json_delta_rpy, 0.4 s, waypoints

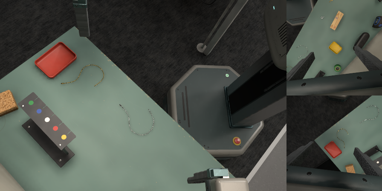R 697 26 1098, 0 0 -100, 0 100 0, 128. L 463 515 1133, 0 0 -100, 0 100 0, 128. Camera 636 468 1663, -13 -35 -93, -99 2 13

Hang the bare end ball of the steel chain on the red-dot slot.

{"right": {"position": {"x": -14.3, "y": 13.7, "z": -9.3}, "rotation": {"roll": -0.1, "pitch": 0.1, "yaw": -3.3}, "grip": 0.96}, "left": {"position": {"x": -0.1, "y": -0.6, "z": 0.1}}}
